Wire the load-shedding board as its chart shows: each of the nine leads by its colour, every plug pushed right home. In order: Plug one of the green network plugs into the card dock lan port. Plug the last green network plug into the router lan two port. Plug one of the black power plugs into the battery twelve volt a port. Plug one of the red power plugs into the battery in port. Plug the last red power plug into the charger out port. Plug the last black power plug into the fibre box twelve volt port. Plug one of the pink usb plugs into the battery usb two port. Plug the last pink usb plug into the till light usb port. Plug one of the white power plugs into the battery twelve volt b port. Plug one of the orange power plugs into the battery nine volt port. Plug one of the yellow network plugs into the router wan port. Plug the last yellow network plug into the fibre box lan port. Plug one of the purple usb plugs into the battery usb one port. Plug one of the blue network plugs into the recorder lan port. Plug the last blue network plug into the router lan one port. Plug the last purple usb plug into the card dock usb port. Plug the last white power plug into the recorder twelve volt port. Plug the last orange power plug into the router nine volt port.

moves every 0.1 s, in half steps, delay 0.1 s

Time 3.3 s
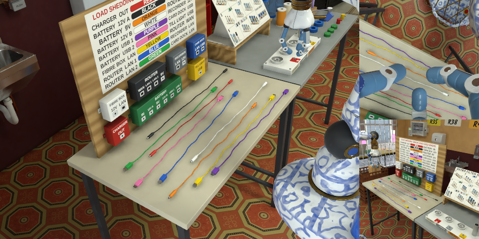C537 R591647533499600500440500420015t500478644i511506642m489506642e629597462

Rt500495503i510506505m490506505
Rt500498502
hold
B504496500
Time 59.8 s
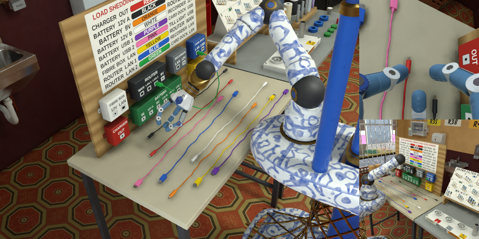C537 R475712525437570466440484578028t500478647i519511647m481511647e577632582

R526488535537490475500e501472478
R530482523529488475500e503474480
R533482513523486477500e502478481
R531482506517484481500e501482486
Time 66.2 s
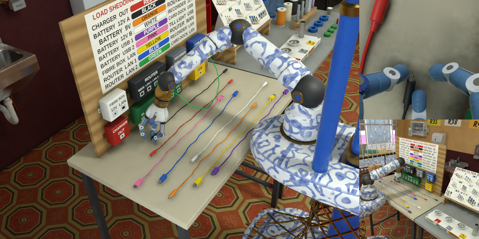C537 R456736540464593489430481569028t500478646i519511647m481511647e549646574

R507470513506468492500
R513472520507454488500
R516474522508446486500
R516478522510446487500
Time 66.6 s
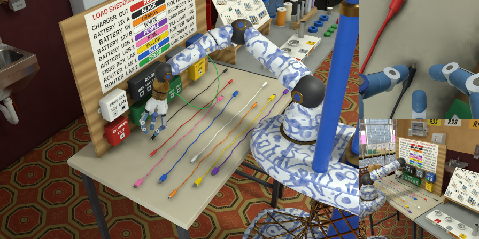C537 R459730543472595486415483550028t500478646i519511647m481511647e550648576

R514480521510448487500
R511484516509460489500
R507488508505474494500
R505494504502488497500
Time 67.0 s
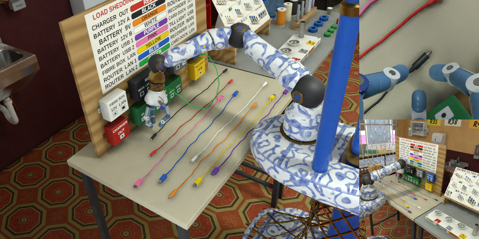C537 R462725547487598485402489515028t500478646i519511647m481511647e548651576

hold
hold
hold
R497506498499506502500
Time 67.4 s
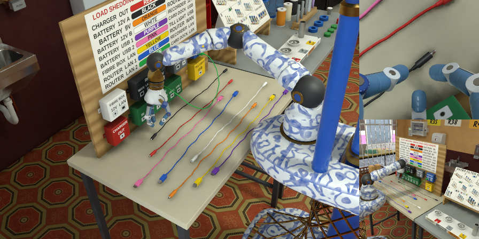C537 R463725548489598485401490509028t500478646i519511647m481511647e548651576

R491512496495514504500
R484520491490526510500
R480526487487536513500
R478530486485538513500
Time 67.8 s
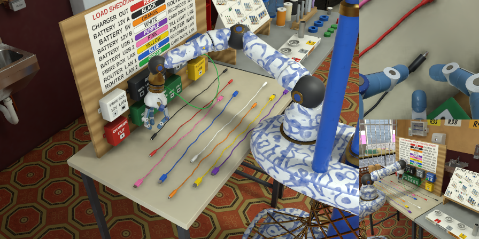C537 R460728546482597482404487524028t500478646i519511647m481511647e548652577

R480532487487534513500
R486530492490524510500
R495526494495512506500
R498520499498506503500
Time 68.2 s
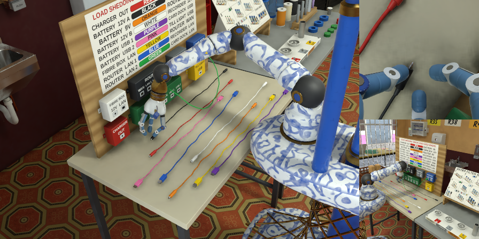C537 R456735544470593479413482545028t500478646i519511647m481511647e550655579

R498512499
R500504500
hold
hold
hold
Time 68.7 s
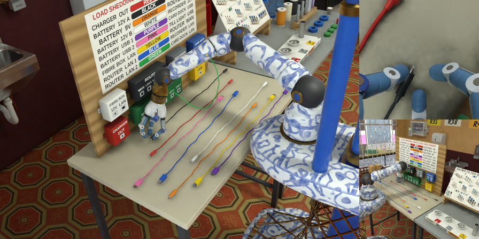C537 R456737543469593479413482547028t500478646i519511647m481511647e550656579

R500502500
R500504500
R500506500
R500508500
R500508500
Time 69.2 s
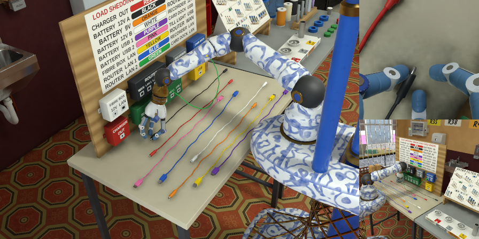C537 R456738543469593479413482547028t500478646i519511647m481511646e549656579

R500500500
hold
hold
hold
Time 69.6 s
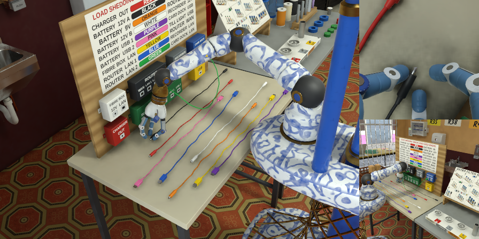C537 R456738543469593479413482547027t500478646i519511647m481511646e549656579

hold
hold
R503500500
R505500496
R512498494m499500501
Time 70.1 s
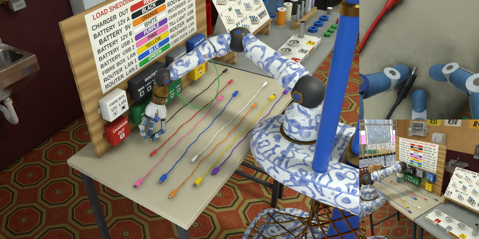C537 R456738543469593479413482547027t500478646i519511647m481511646e550656579

R516498492
R517500491
R520500490
R520498490m500499499
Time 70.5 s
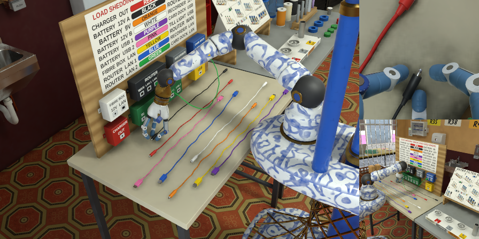C537 R459738542469593479414482547028t500478646i519511647m481512647e551654580

R516494492
R509486494
R506478499501498498500
R504474508506488495500
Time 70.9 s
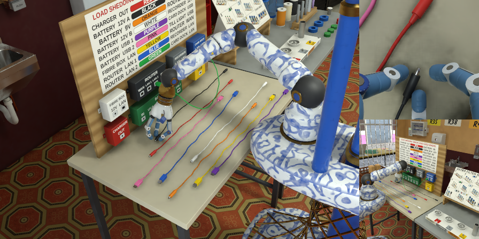C537 R462737540469593479414482547028t500478646i519511647m481511646e553652580

R502472517509478492500
R505474524513466487500
R508478526515460484500
R504484521514466485500
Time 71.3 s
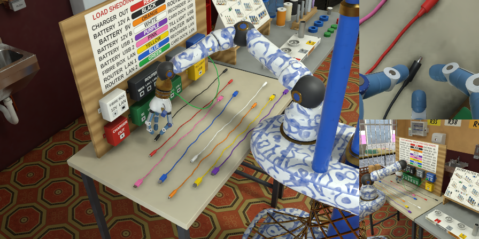C537 R463731544478596481406485531028t500478646i519511647m481511646e552651579

R502490514510476490500
R502496507506488495500
R502498504
hold
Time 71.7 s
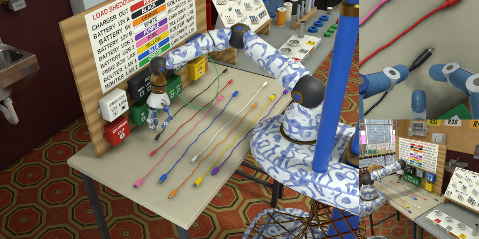C537 R465729547489598485401490512028t500478646i519511647m481511646e549652577

hold
R498510496500490500500t500502500i497498499m502499500
R495520494500480500500t500504499i494497498m504498499
R492532491500472500500t500516492i479488488m520489489
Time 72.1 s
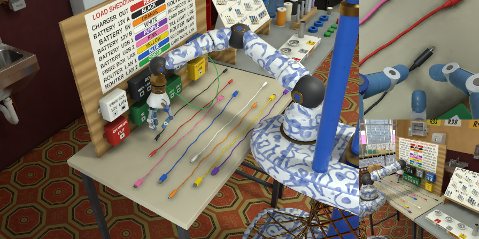C537 R465729547489598485401491509027t500478646i519511647m481511646e548652577

R491538488500468500500t500502500i499499500m502499500
R493528492500478500500t500510495i488493493m513493493
R498516496500490500500t500493505i509506506m492505506
R500508500t500503499i496498498m504498498
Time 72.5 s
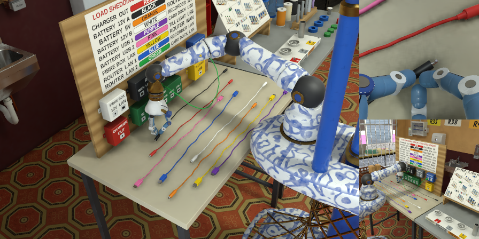C537 R463736545493598483401491489007t500486644i509505643m490505643e545659576

Rt500493504i509505505m492505505
R500500500
hold
hold
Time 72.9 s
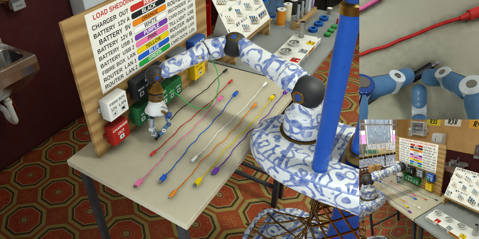C537 R463737545493598483401491488014t500484646i512507645m487507645e544660576

R500502500
R499504502
R500500500i501501500
hold
